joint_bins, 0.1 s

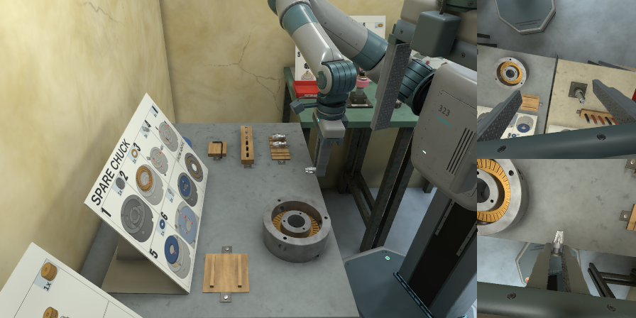R joints 126 32 -113 132 -68 70 108, 417 -126 96, 0 -1 -100, -31 -95 1, 19. L joints 145 32 -110 83 133 -107 49, 527 220 414, 0 0 -100, 0 100 0, 128. Torso joints 595. Base. Camera 846 473 648, -25 -76 -59, -95 32 0

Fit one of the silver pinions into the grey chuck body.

127 115 131 120 131 126 133 0 128 128 128 128 128 128 128 255 127 128 128 128
